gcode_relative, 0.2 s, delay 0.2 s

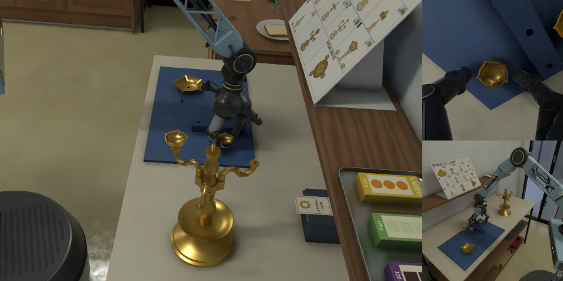R 753 -234 51, -1 0 -100, 88 47 -1, 63, tips 0 -44 176, 30 125 157, 0 42 178, -30 123 159. Camera 301 -1159 906, 31 70 -65, 94 -34 8

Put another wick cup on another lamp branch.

G91 G1 X0.0 Y0.0 Z0.0 A0.0 B0.0 C0.0 S61.4
M100 (thumb) 0.0 2.4 0.0
M100 (middle) 0.0 -2.3 0.0
